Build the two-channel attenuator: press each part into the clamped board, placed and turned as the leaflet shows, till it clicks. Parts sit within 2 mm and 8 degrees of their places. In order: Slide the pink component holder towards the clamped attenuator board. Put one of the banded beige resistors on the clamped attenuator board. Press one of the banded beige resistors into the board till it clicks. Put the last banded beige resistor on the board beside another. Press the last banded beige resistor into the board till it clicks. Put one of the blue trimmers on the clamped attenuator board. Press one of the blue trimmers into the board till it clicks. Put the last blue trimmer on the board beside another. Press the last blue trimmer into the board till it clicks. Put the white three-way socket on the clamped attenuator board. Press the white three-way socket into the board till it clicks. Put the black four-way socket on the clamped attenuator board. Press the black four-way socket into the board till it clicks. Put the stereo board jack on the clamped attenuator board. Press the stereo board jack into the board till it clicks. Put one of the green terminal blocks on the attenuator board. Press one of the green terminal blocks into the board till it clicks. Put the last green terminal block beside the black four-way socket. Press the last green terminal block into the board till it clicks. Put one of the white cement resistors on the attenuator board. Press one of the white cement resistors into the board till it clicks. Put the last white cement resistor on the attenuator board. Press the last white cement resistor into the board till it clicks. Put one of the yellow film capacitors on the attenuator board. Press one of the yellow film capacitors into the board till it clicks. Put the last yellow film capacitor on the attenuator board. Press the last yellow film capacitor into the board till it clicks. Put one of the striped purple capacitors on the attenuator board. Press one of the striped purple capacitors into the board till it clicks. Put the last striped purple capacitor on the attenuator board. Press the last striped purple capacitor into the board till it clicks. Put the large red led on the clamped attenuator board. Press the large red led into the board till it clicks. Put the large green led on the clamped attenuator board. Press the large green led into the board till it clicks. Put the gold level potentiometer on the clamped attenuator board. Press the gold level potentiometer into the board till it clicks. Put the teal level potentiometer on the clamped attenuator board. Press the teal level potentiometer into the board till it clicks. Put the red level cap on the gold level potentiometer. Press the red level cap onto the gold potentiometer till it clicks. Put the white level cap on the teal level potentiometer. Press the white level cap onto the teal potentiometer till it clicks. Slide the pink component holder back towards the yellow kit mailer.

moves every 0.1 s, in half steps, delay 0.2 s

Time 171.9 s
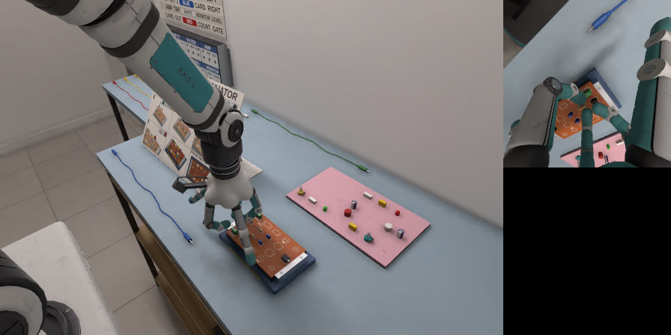C538 R477633372499600500579500562016t500484633i613464629m510513633r491513633l387464629e442490320

R549500515
R565500520t500499500m500501500r500501500
R584498526498500499500
R599498533
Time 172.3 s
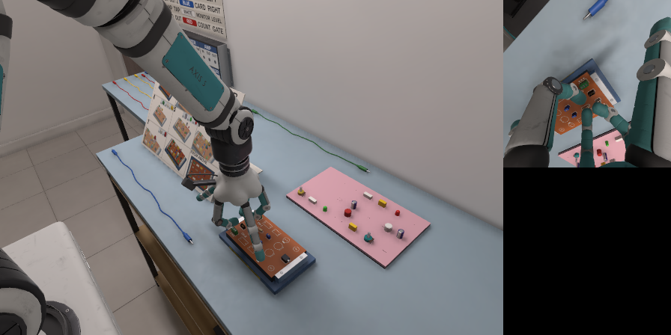C538 R485633375499600500579501562016t500484633i613464629m510513633r491513633l387464629e448493323

R609498536499500497500
R615498537
R618498540
R618498540499500497500
